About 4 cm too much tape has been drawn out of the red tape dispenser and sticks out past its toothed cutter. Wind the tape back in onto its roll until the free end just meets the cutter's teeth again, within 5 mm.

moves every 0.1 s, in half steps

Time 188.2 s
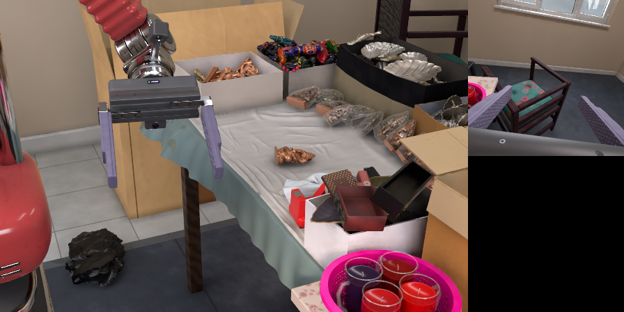C526 R477589421518538409402497479128

R500498500500500500460
R502500506504498502460
R507504514508494506460
R512510527515488511460
R516516535521484513460
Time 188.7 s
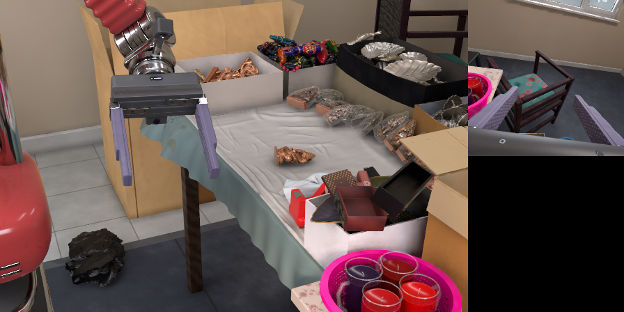C526 R479591425521546414404494473101

R519518543523480513460
R521518547525478514460
R523520550525474514462
R523520548525472514500
R523520550523472513500
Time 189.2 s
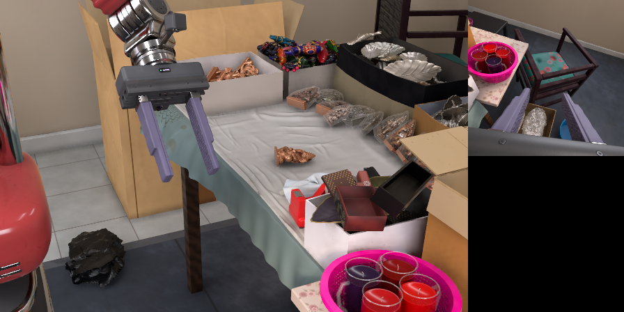C526 R485596437531566432413490451056

R525518552523472511500
R525520552521470509500
R525518552522468507500
R525520554520468507500
R527520554520466505500
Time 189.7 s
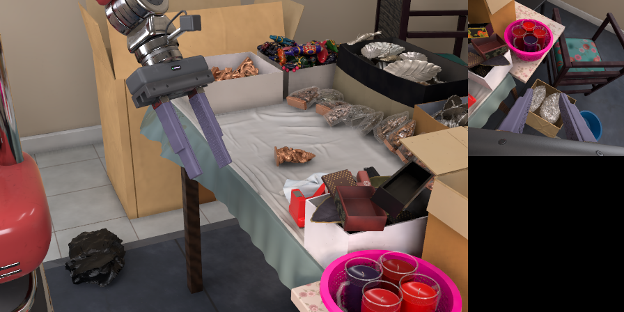C526 R492602450541579455431495428050

R527520554518466503500
R527518552516466501500
R529520554514464501500
R529520556514464499500
R531520556514464495500
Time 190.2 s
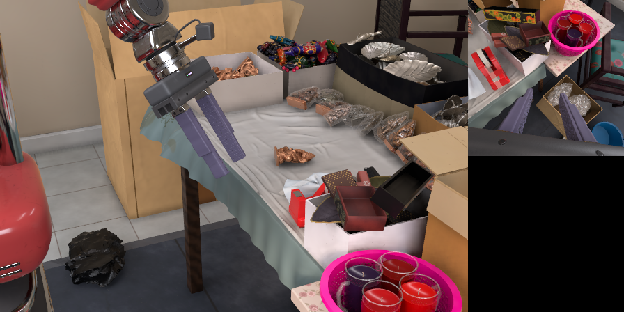C526 R499608464552583480457505410050

R531520554512464493500
R533522554511464491500
R533524556509464491500
R535524554507466488500
R539526553505466484500
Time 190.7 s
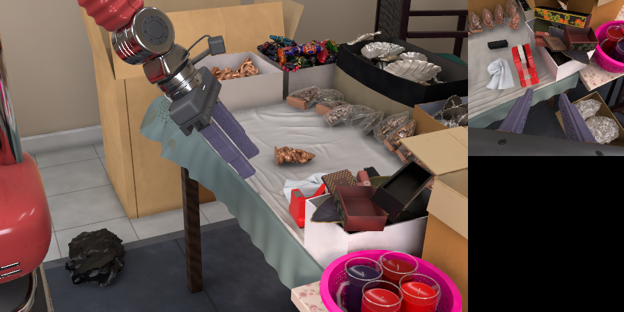C526 R508614478561579504488514402050

R541528551503466480500
R543530549499468478500
R543530543497472478500
R544530535497476478500
R537526524495480480500
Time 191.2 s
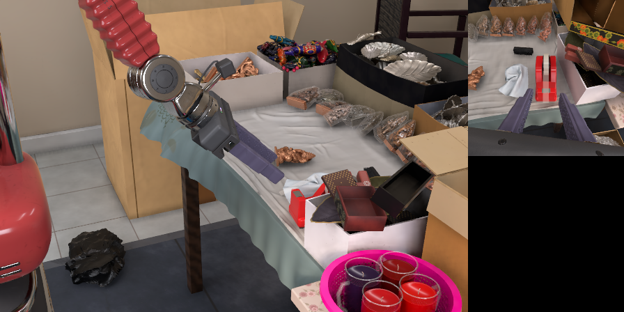C526 R520622489572567520516512402050

R527522516495486484500
R516512507497492490500
R506504502
hold
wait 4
R500496500
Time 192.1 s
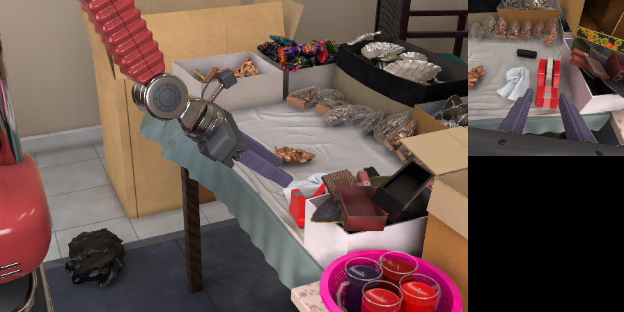C526 R523625490575563522522508403050

hold
hold
R502498502500500500476
R516502503
R530510506
R542522507500498500500
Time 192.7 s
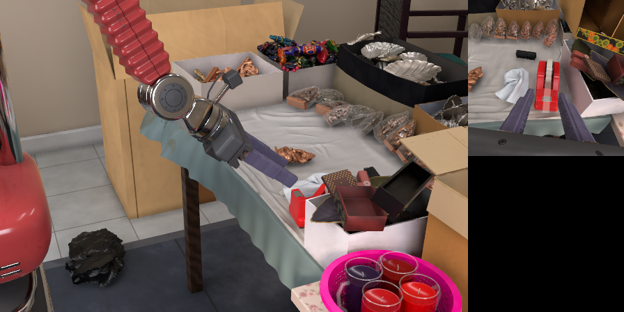C526 R526626491574563522522508403043

R544530509
R534530506
R522524505
R510512503
R504502500
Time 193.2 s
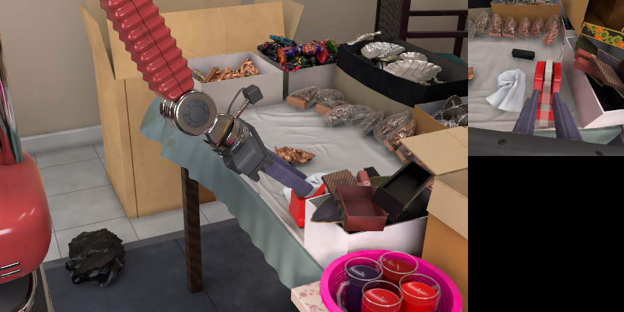C526 R534632492574563523522508403026

hold
hold
R498498500500500500497
R500498500500500500496
R500498500
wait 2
R500498500500500500497
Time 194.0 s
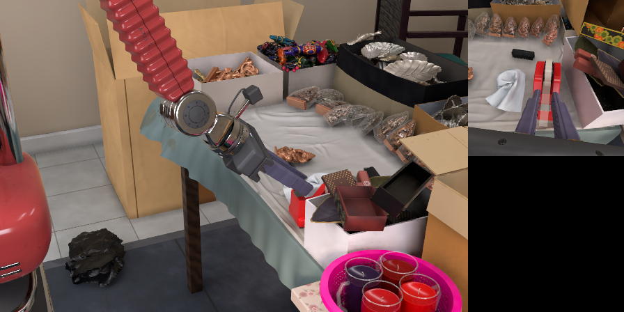C526 R534632492574563523522508403022

hold
R500498500500500500497
hold
R500498500500500500497
hold
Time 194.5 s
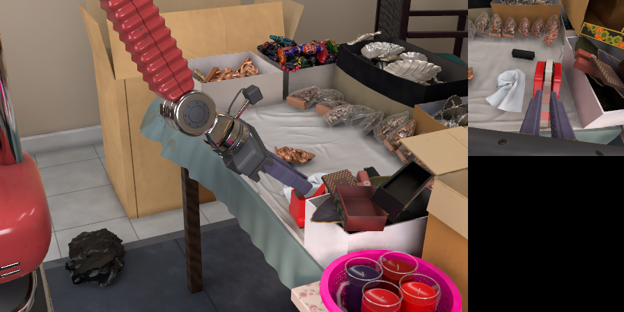C526 R534632492574563523523508403014

hold
hold
R506498500
R512498503
R520500505
R524500505
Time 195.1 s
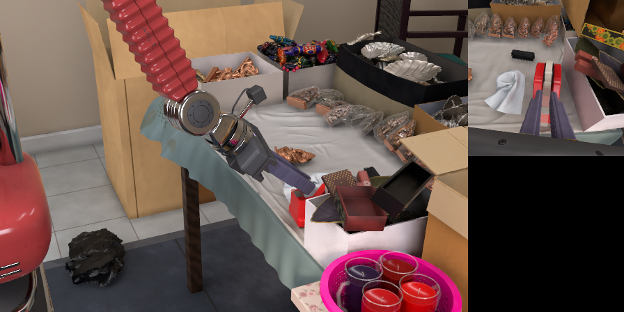C526 R536633493574563523523508403014

R528500506
R526500506
R524500505
R520500505
R514500503
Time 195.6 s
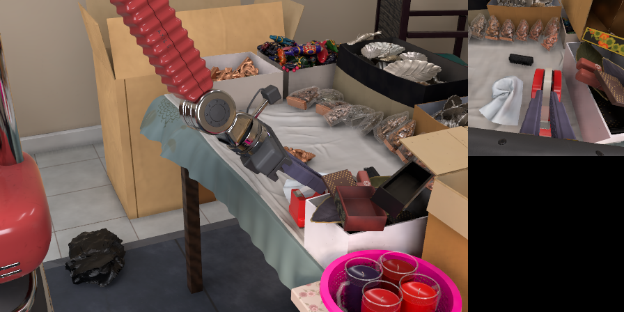C526 R542633494574563523523508403014

R508498502
R504498500
R502498500
hold
hold
R500498500500500500508
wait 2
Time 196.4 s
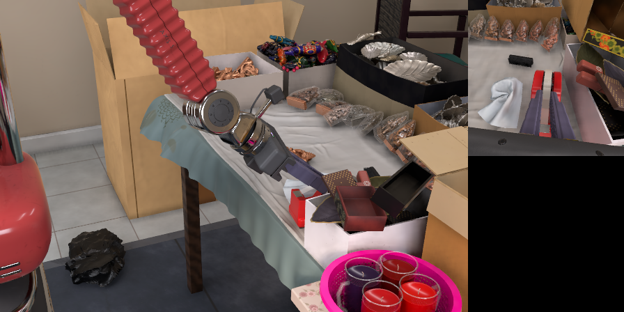C526 R543633494574563523523508403014

hold
hold
hold
R500490500
R500474500
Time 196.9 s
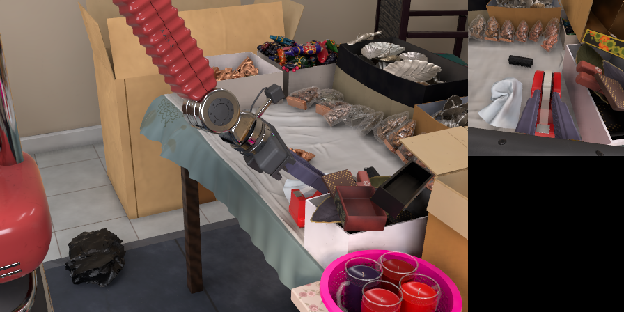C526 R543632494574563523523508403022

R502460500
R508454500
R512460507
R515470519
R518488525
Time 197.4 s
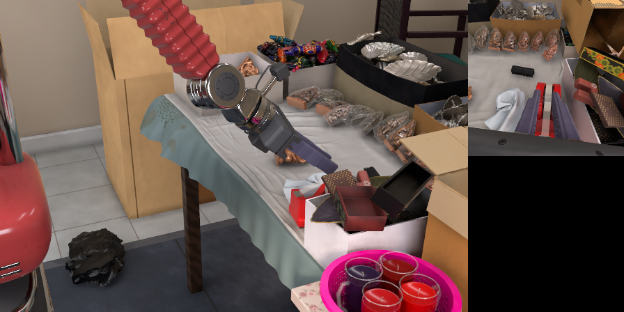C526 R545623497574563523523508403022

R523504523
R521514515
R515516509
R512510505
R510502503
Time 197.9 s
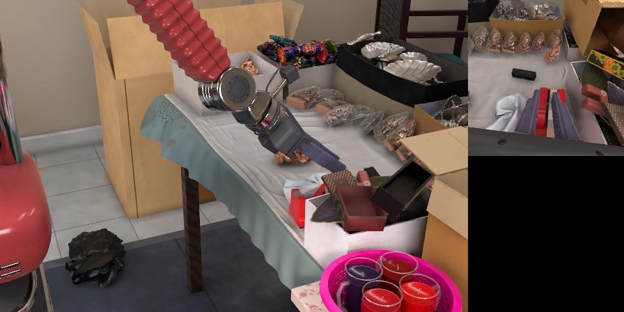C526 R550626500574563523523508403022

R514500503
R518500505
R522502505
R524506505
R522510505
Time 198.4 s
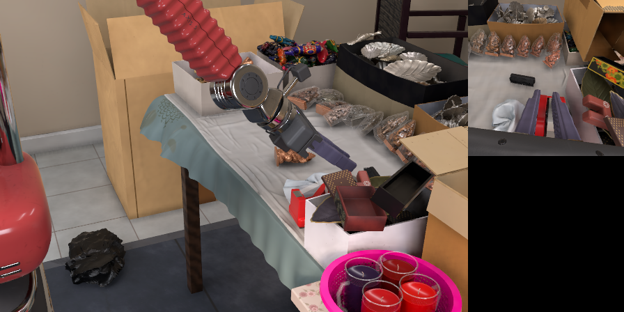C526 R555626501574563523523508403022

R518512505
R512510505
R504506502
hold
hold
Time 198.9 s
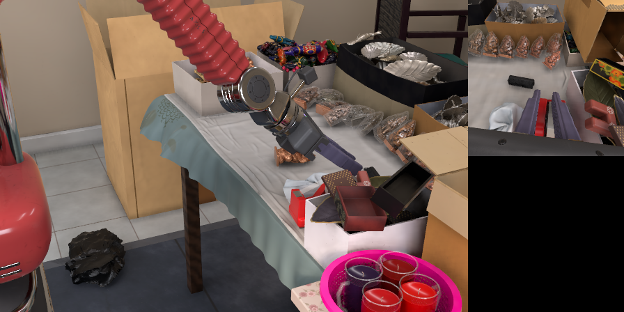C526 R558627501575563523523508403022

R497480510
R493460516502500500540
R468440506502500500540
R435440486500500500540
R414444469500500500540
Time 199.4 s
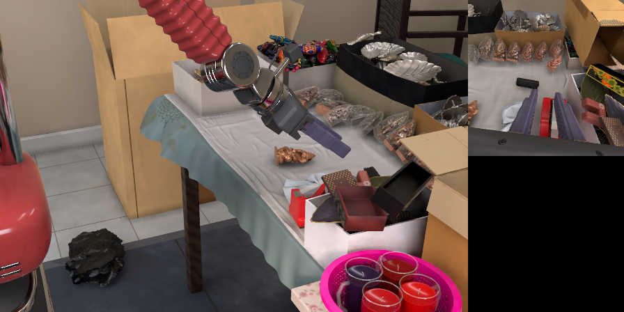C526 R549616501575562523523509403036

R406460460500500500540
R407470456500500502539
R412478458
R432484466
R453490477
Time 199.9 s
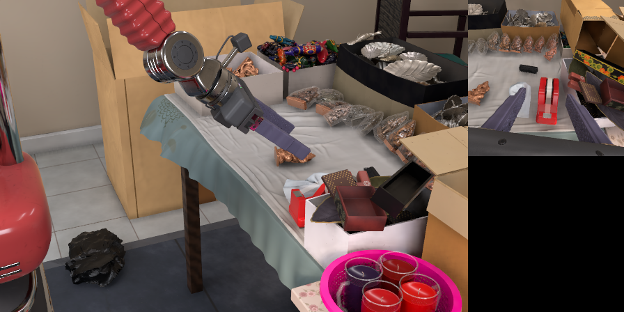C526 R528610492574563523522509403080

R477496489
hold
hold
hold
hold
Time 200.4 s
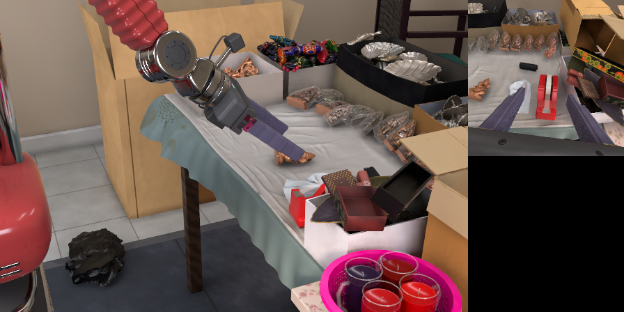C526 R526610491574563523523509403080

hold
hold
hold
hold
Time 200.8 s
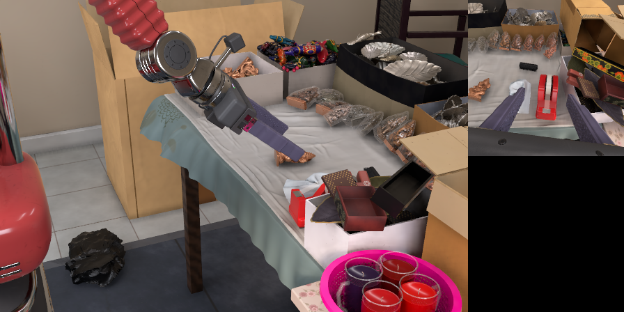C526 R526610491574563523523509403080

hold
hold
hold
hold
hold
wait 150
done
